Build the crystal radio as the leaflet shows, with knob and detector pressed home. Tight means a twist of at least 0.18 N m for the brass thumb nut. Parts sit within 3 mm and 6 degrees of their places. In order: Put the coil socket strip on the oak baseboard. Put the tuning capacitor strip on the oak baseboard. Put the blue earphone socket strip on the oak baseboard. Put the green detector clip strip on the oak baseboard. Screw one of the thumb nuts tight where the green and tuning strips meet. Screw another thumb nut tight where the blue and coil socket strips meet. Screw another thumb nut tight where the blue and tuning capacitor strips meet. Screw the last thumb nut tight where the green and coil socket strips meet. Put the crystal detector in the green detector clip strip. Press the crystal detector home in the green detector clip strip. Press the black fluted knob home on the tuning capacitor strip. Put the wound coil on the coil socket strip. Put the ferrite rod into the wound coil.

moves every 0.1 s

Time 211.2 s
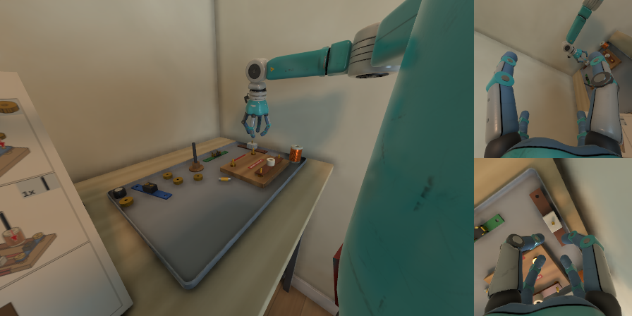C524 R522540405502599516588506454039t500473623i526500623m500526623r474500623e577482351 L454456272537508592588529462126t500573623i573500623m500427623r427500623e392495184 E449524

R497514519504517503500
R499511509502508502500
hold
hold
hold
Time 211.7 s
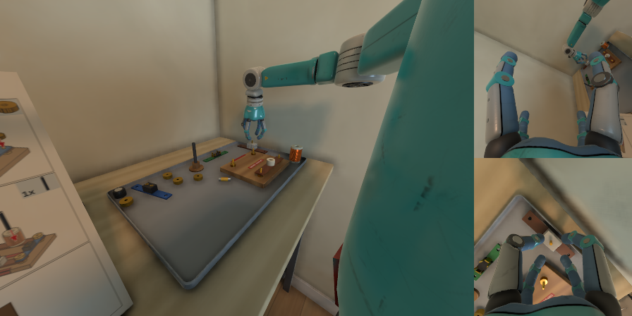C524 R520545410502598519579510440039t500473623i526500623m500526623r474500623e573486352 L454456272537508592588529462126t500573623i573500623m500427623r427500623e393495184 E449524

hold
hold
R501498499
hold
R501498499
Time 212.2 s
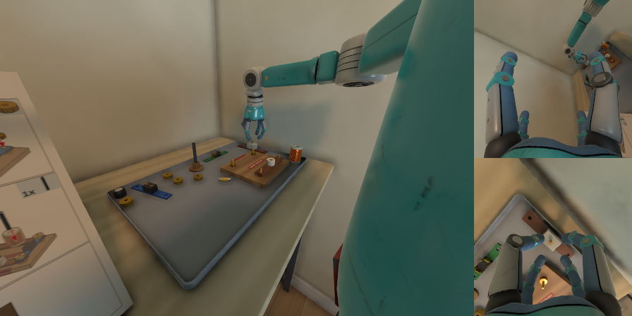C524 R521545410502598519579510440039t500473623i526500623m500526623r474500623e573486352 L454456272537508592588529462126t500573623i573500623m500427623r427500623e392495184 E449524

hold
hold
Rt500493500i507500500m500507500r493500500
hold
hold
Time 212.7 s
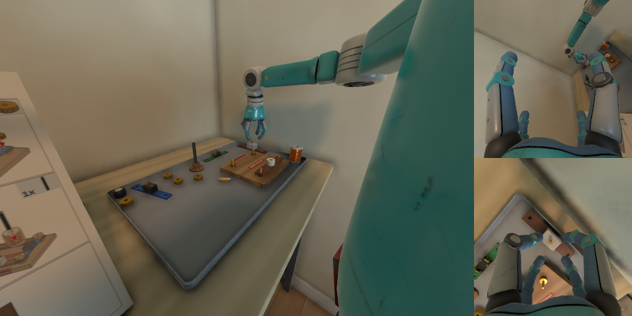C524 R521545410502598519579510440048t500469623i530500623m500530623r470500623e573486351 L454456272537508592588529462126t500573623i573500623m500427623r427500623e392495184 E449524

Rt500498500
R500502500500501500500
R499509500500504500500
R498516500500506500500
R499518500500506500500
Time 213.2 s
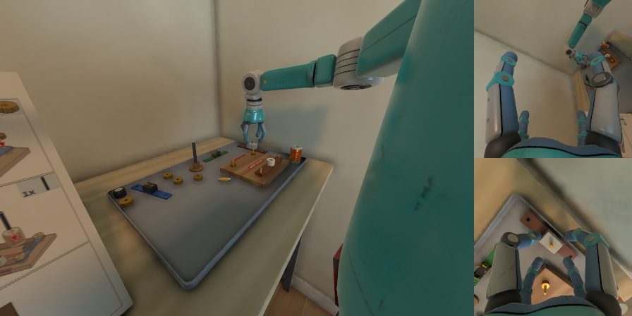C524 R520549410503598519576510436053t500467623i533500623m500533623r467500623e572488352 L454456272537508592588529462126t500573623i573500623m500427623r427500623e392495184 E449524

R500517500501504500500
R500514500
R500509500
hold
R500500499
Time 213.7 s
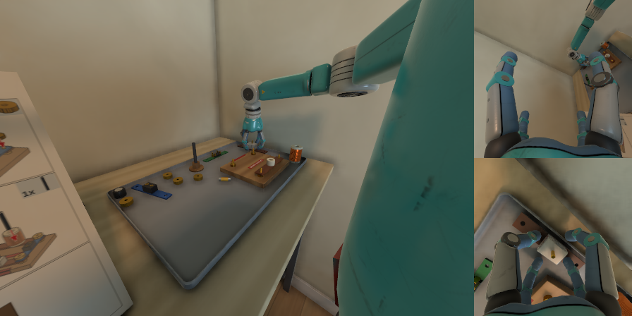C524 R520556410504598519574510434053t500467623i533500623m500533623r467500623e570491351 L454456272537508592588529462126t500573623i573500623m500427623r427500623e392495184 E449524

hold
hold
R501490499
R501480499
R500471500
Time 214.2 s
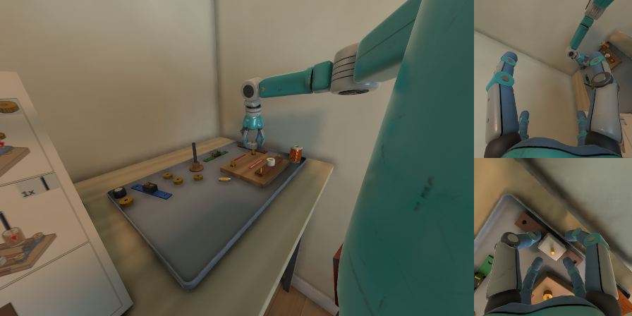C524 R520552410504598519574510434053t500467623i533500623m500533623r467500623e571490351 L454456272537508592588529462126t500573623i573500623m500427623r427500623e392495184 E449524

R500466500
R501465500
R501468500
R501475499
R501483499
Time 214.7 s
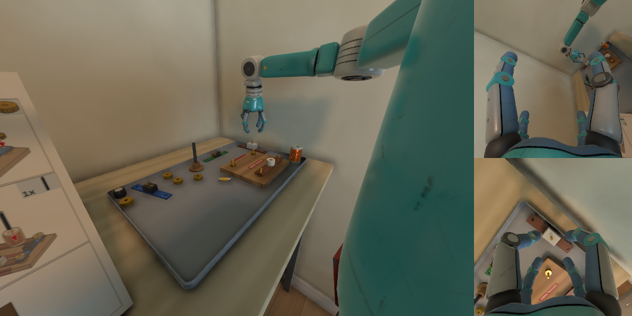C524 R520536410504598520574510434053t500467623i533500623m500533623r467500623e572482352 L454456272537508592588529462126t500573623i573500623m500427623r427500623e392495184 E449524

R501491499
hold
hold
hold
R501511499499498500500
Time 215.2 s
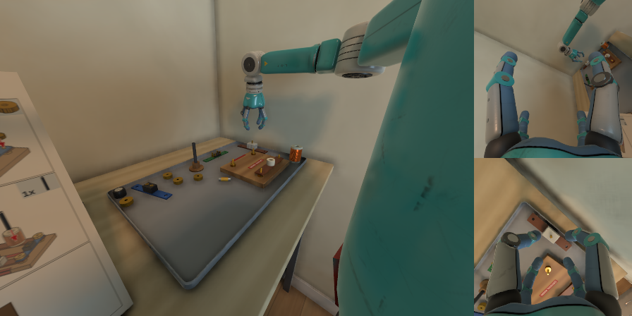C524 R520534410504598519574510434053t500467623i533500623m500533623r467500623e573481352 L454456272537508592588529462126t500573623i573500623m500427623r427500623e393495184 E449524

R501524499499495500500
R501527499500495500500
R501522499500497500500
R501512499
hold
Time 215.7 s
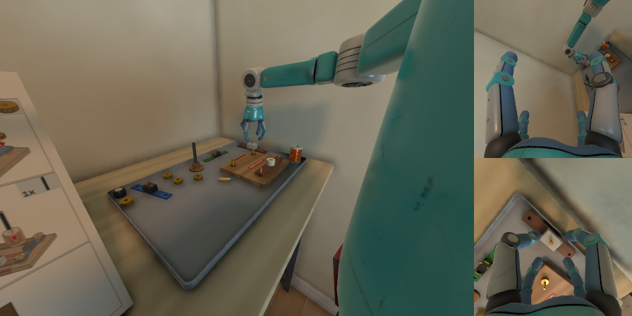C524 R520546410503598519578509438053t500467623i533500623m500533623r467500623e572486352 L454456272537508592588529462126t500573623i573500623m500427623r427500623e392495184 E449524

hold
hold
R500506499500502501500
R499514500500504501500
R499518500
R500516500501503500500
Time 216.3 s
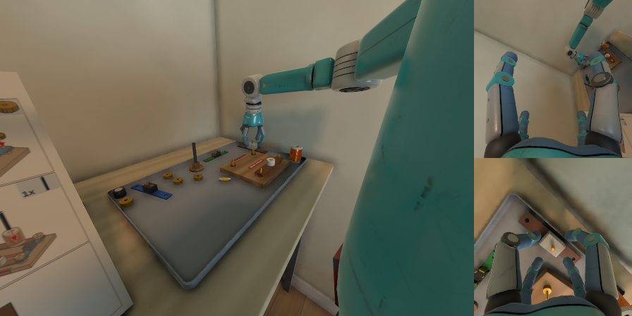C524 R520552410503598518575510435053t500467623i533500623m500533623r467500623e571489351 L454456272537508592588529462126t500573623i573500623m500427623r427500623e393495184 E449524

R500514499
R500510500
R501505500
hold
hold
hold
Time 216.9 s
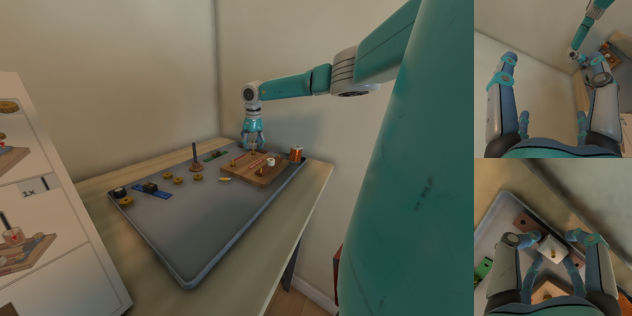C524 R520556410503598519575510434053t500467623i533500623m500533623r467500623e571491351 L454456272537508592588529462126t500573623i573500623m500427623r427500623e392495184 E449524

Rt500509500i491500500m500492500r508500500
Rt500512500i488500500m500489500r512500500
Rt500513500i488500500m500489500r512500500
Rt500512500i487500500m500488500r512500500
Rt500503499i496500499m500495499r504500499
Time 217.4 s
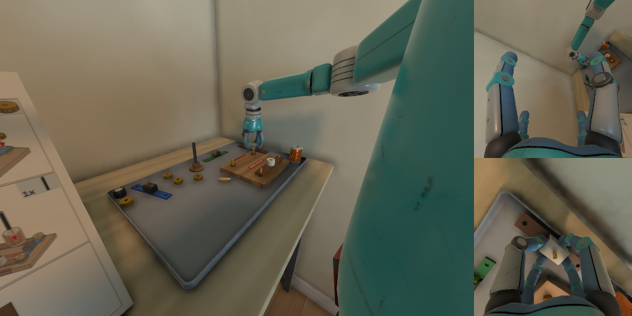C524 R520556410503598519575510434034t500478625i520500624m500526624r480500623e571491351 L454456272537508592588529462126t500573623i573500623m500427623r427500623e392495184 E449524

Rt500509495i489500494m500485493r511500494
Rt500516490i481500488m500476486r518500489
Rt500513493i486500492m500481490r512500493
R500492499500499500500i488500494m500482492r509500495
R499481497499496500500r509500496
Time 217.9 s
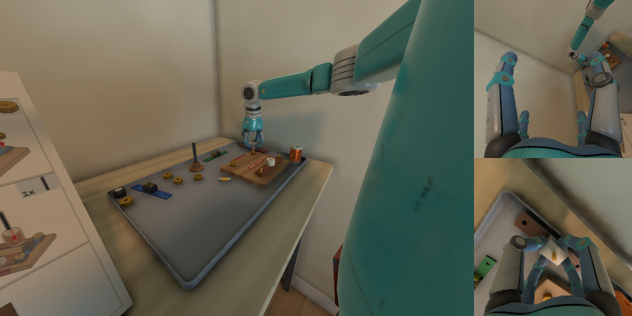C524 R520554410503598519575510435033t500478623i518500622m500524622r483500620e571491351 L454456272537508592588529462126t500573623i573500623m500427623r427500623e392495184 E449524

R498473490498487500500t500513494
R496472479497475499500m500481491r510500495
R494478472497465499500t500515493i485500493m500478490r512500494
R493485470497461499500t500517492i483500491m500476488r515500492
R493491468498460499500t500518491i482500490m500475487r516500491
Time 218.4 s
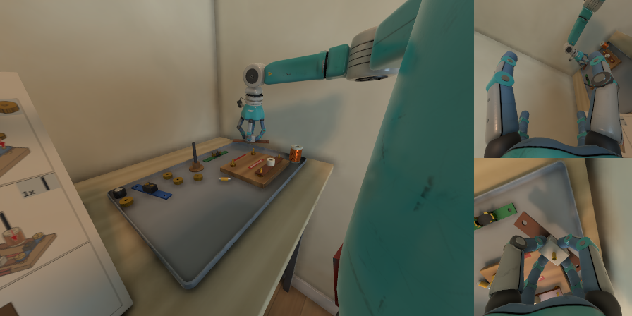C524 R516543397495599513599507484032t500478623i518500621m500524622r484500620e578483350 L454456272537508592588529462126t500573623i573500623m500427623r427500623e392495184 E449524

R492493468498460500500
R492495468499459501500
R492496469500460502500r515500492
R492497469501461502500
R493498470501461503500
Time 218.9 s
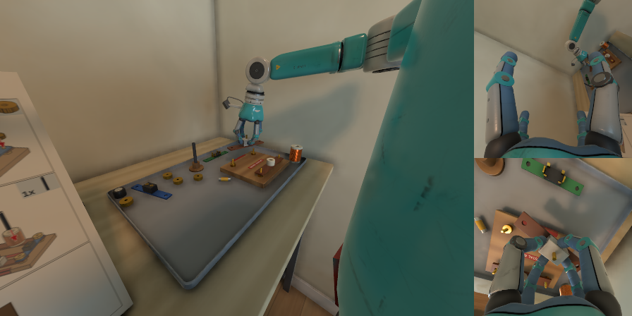C524 R511542380485599506583509556032t500478623i518500621m500524622r484500620e585479348 L454456272537508592588529462126t500573623i573500623m500427623r427500623e392495184 E449524

R494499475501467503500
R495502480501475502500
R497503488501485501500
R499501495501494501500
R501499499
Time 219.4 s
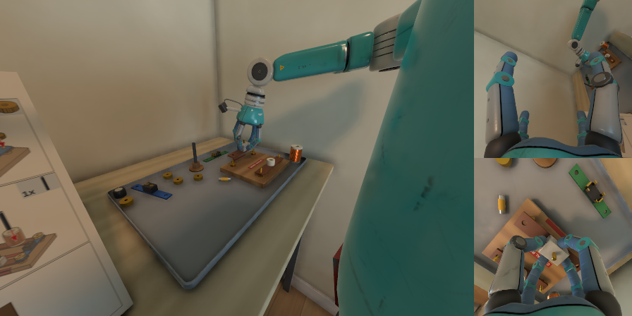C524 R509543373481598502560510579032t500478623i518500621m500524622r484500620e587478347 L454456272537508592588529462126t500573623i573500623m500427623r427500623e392495184 E449524

R501498500500500500500i483501491m500474486
hold
hold
R501499500499501500500
R502500500498503500500
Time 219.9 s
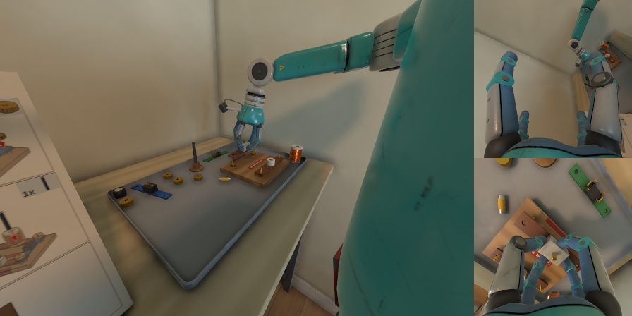C524 R510543373481598501561511579032t500478623i518500621m500524622r484500620e587478347 L454456272537508592588529462126t500573623i573500623m500427623r427500623e392495184 E449524

R502501500498504499500
R501502500498503499500
R500502500
R501503500
R501504500
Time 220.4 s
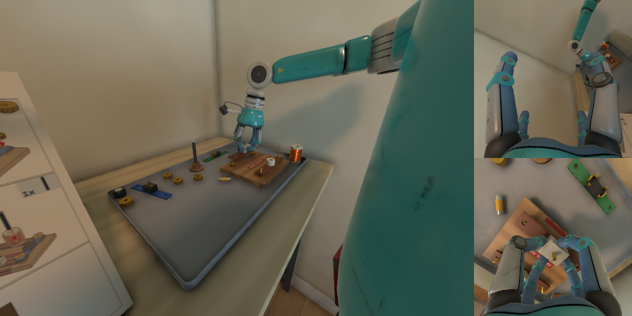C524 R510545373482598500564512576032t500478623i518500621m500524622r484500620e586479348 L454456272537508592588529462126t500573623i573500623m500427623r427500623e392495184 E449524

R500504499
R500504499
R501504499i483501492r514501493
R501504500
R500504500
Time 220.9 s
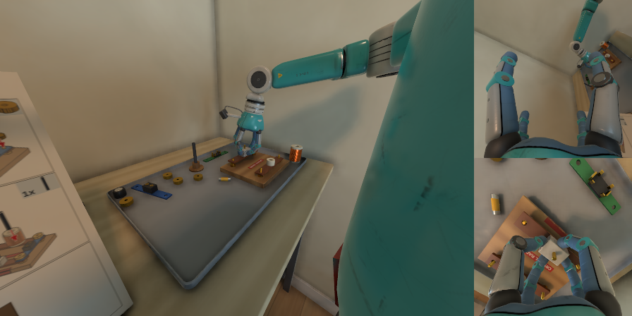C524 R510548373482598500564512576032t500478623i518500622m500524622r484500620e586481348 L454456272537508592588529462126t500573623i573500623m500427623r427500623e392495184 E449524

R500503500
R501502500
R501502499
R501502499
R501502499
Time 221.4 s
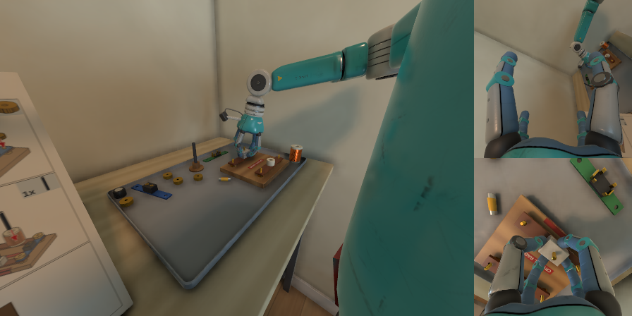C524 R510550373482598500564512576032t500478623i518500622m500524622r484500620e586482348 L454456272537508592588529462126t500573623i573500623m500427623r427500623e392495184 E449524

R501503499t500519490i484501492r514501493
hold
R501499500
hold
hold
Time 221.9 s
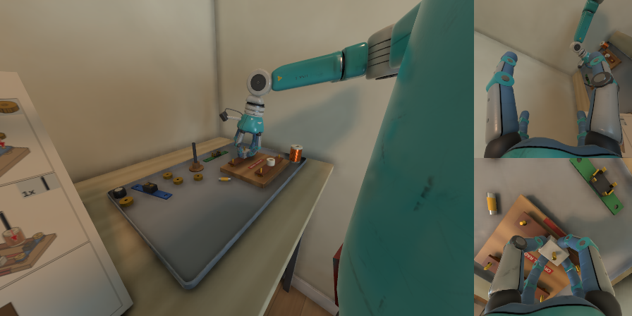C524 R510549374482598500564512576032t500478623i518500622m500524622r484500620e586482348 L454456272537508592588529462126t500573623i573500623m500427623r427500623e393495184 E449524

R500499499
hold
hold
Rt500512494i489501495m500482492r509501496
Rt500503499i497500499m500495499r502500499
Rt500499500i501500500m500501500r499500500
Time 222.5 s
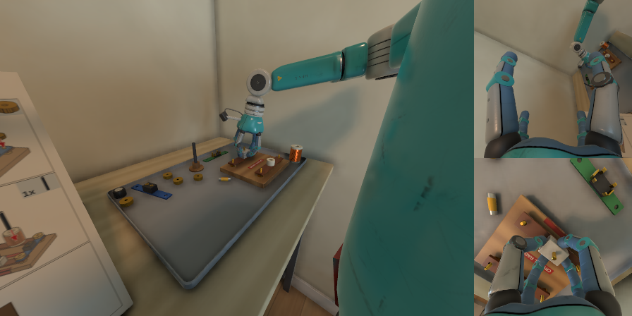C524 R510549373482598500564512576033t500478623i519500622m500524622r483500620e586482348 L454456272537508592588529462126t500573623i573500623m500427623r427500623e392495184 E449524

Rt500498500i502500500m500502500r498500500
Rt500497500i503500500m500503500r497500500
Rt500495500i507500500m500505500r493500501
Rt500495500i508500501m500506500r491500502
Rr492500502
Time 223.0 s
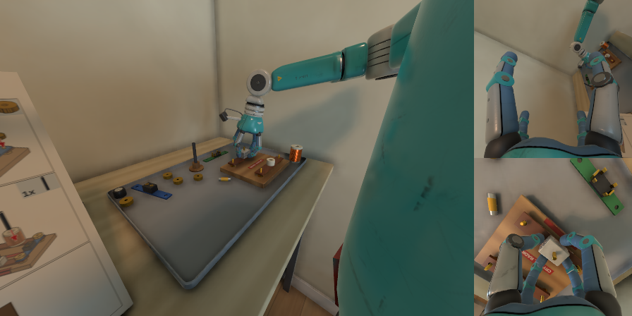C524 R510550373482598500564512576043t500472623i525500622m500529622r477500621e586482348 L454456272537508592588529462126t500573623i573500623m500427623r427500623e392495184 E449524

Rm500505501r494500502
Ri502500500m500504501r496500501
R501495499i502500500m500504501
R501484499m500504501
R498472498m500500501r499500500
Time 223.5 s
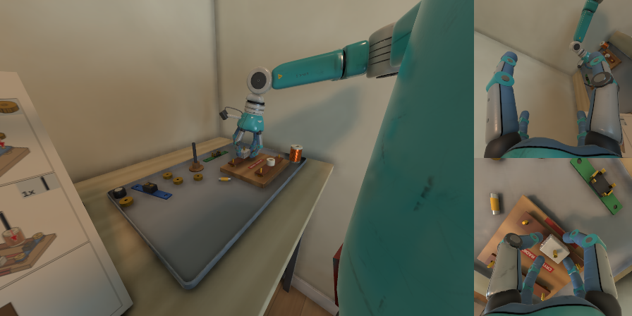C524 R510547373482598500564512576049t500470623i529500623m500534623r471500623e586480347 L454456272537508592588529462126t500573623i573500623m500427623r427500623e392495184 E449524

R488465492501499499500m500497500
R477465485501497498500m500496500
R467473478500495497500
R460482473500494497500
R454489470501493496500
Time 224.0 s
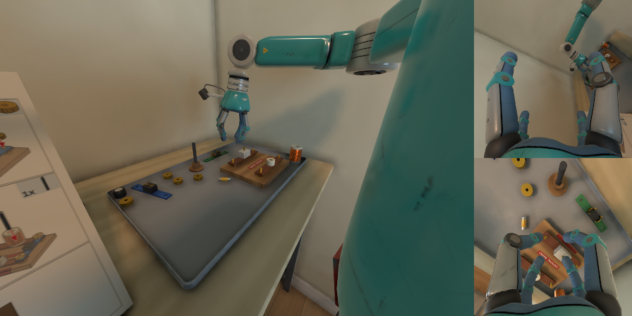C524 R496532364486599500559509580046t500470623i530500623m500530623r471500623e575481351 L454456272537508592588529462126t500573623i573500623m500427623r427500623e392495184 E449524

R452494468501493496500
R451496467501493496500
R450498467501493496500
R451499468501493496500
R452502468500493496500
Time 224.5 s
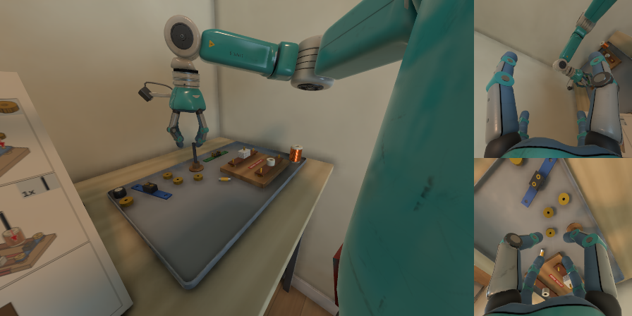C524 R470531347494600500548503588046t500470623i530500623m500530623r471500623e545488353 L454456272537508592588529462126t500573623i573500623m500427623r427500623e393495184 E449524

R454506469500493497500
R459511472500494497500
R466519477501495498500
R474526483501496499500
R486527490500498499500
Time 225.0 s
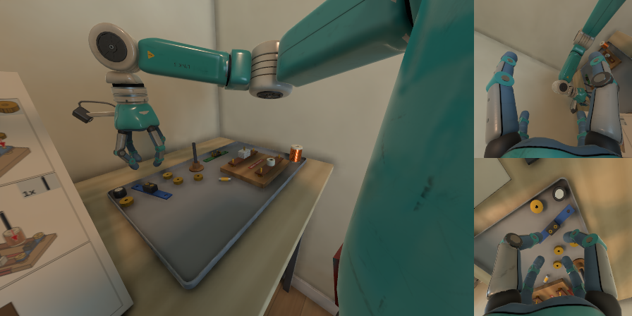C524 R449540334499600500538500592046t500470623i530500623m500530623r471500623e521492346 L454456272537508592588529462126t500573623i573500623m500427623r427500623e393495184 E449524

R495521496
R499511499
R501502500
hold
hold
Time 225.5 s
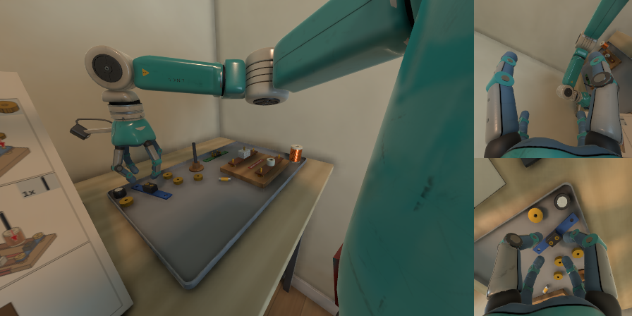C524 R448546333500600500538500592046t500470623i530500623m500530623r471500623e520495344 L454456272537508592588529462126t500573623i573500623m500427623r427500623e393495184 E449524

R502506501t500501500i499500500m500498500r501500500
R503514501t500506498i492500497m500490497r509500497
R503517501500499501500t500502500i498500500m500498500r502500500
R502516501t500506498i491500497m500490497r509500497
R502514501t500498501i502500501m500503501r497500501
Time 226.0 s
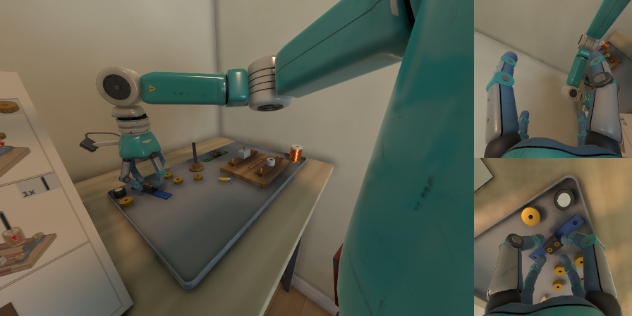C524 R449554334499600500537500593035t500475622i524500621m500523622r477500621e521498344 L454456272537508592588529462126t500573623i573500623m500427623r427500623e392495184 E449524

R501511500i502500501r497500501
hold
hold
hold
Rt500508500i493500500m500492500r508500500
Rt500512500i489500500m500488500r511500500
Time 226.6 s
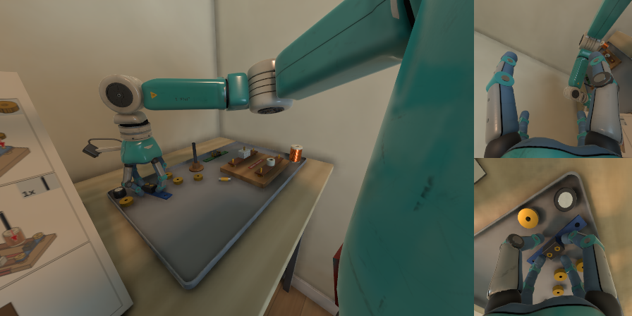C524 R449556334499600500537500593036t500476623i525500623m500525623r475500623e521500343 L454456272537508592588529462126t500573623i573500623m500427623r427500623e393495184 E449524

Rt500512500i489500500m500488500r512500500
Rt500511500i488500500m500488500r512500500
Rt500501499i497500498m500498498r503500498
Rt500504496i488500493m500492494r512500493
Rt500511491i479500486m500483488r521500486
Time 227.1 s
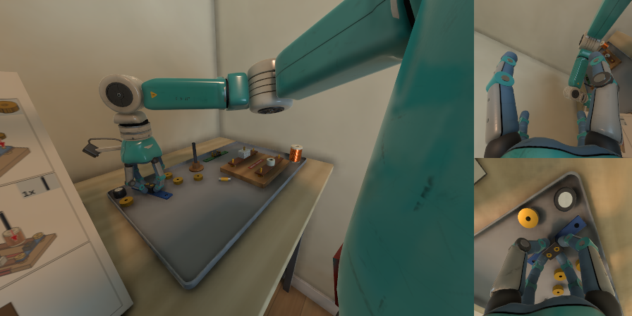C524 R449556334499600500537500593016t500484622i519500623m500514621r481500623e521500343 L454456272537508592588529462126t500573623i573500623m500427623r427500623e393495184 E449524

Rt500514491i476500485m500480487r525500485
R502492500m500483490r524500486
R505480501500501500500t500512493i477500487m500483490
R515472504500502500500
R530473509500504500500
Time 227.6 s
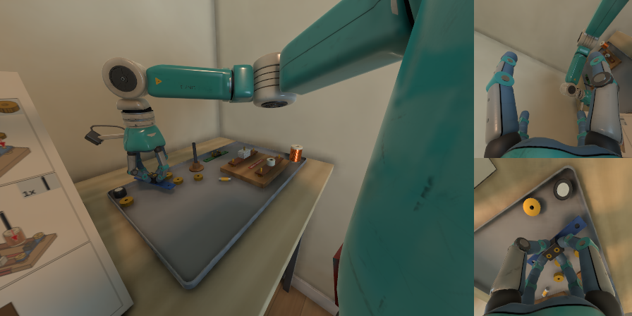C524 R453548335499600500539500592014t500486621i519500622m500514621r481500622e524497346 L454456272537508592588529462126t500573623i573500623m500427623r427500623e393495184 E449524

R543479513500505500500
R550486516500506500500e548496514
R554491517499507499500e552496511
R556495518499507499500
R556496518500507500500
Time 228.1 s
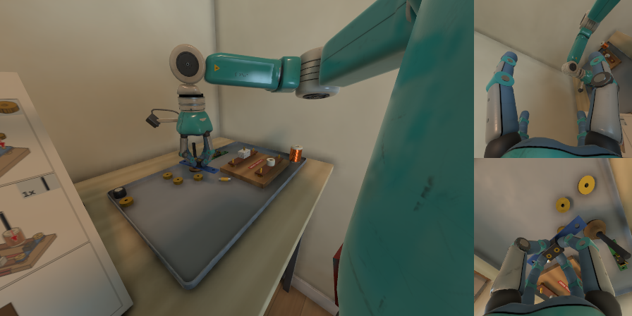C524 R481543344499600500550501587014t500486621i519500622m500514621r481500622e550493353 L454456272538508592588529462126t500573623i573500623m500427623r427500623e393495184 E449524

R556497518500507500500
R555497517500507499500
R553497517500507499500
R545499514500506500500
R533503510500504500500
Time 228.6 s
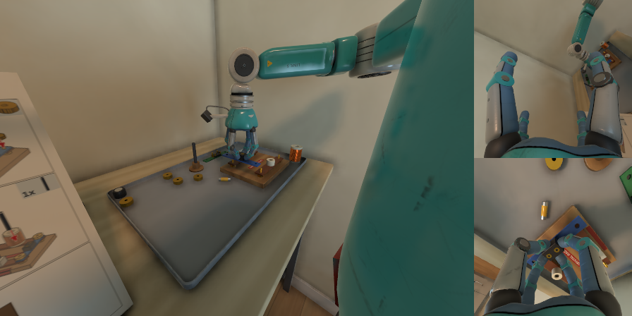C524 R508543353499600500560500580014t500486621i519500622m500514621r481500622e579481350 L454456272537508592588529462126t500573623i573500623m500427623r427500623e392495184 E449524

R520504506
R508502503500501499500
Ri477499487m500484491r524499486
hold
hold
R500499499500500501500
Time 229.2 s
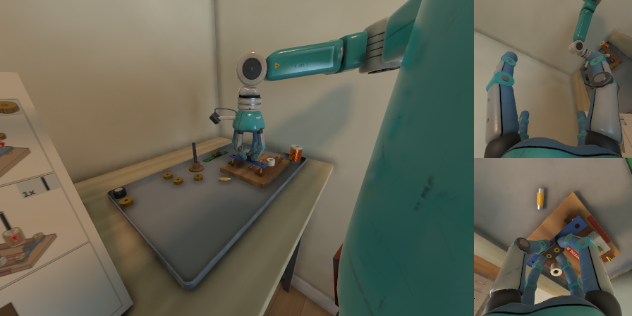C524 R511544354500600500562500579014t500486621i519500622m500514621r481500622e583479349 L454456272537508592588529462126t500573623i573500623m500427623r427500623e392495184 E449524

R499499499499499502500
R498500499499499502500
R499502500
R500504500
R501504500t500511494i477499486r524499485
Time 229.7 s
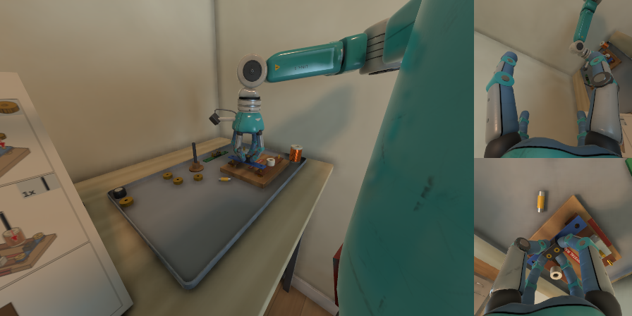C524 R510545354498600499561502579014t500486621i519500622m500514621r481500622e583480349 L454456272537508592588529462126t500573623i573500623m500427623r427500623e392495184 E449524

R501504499
R500504499
R500503500
R500503500
R501502499
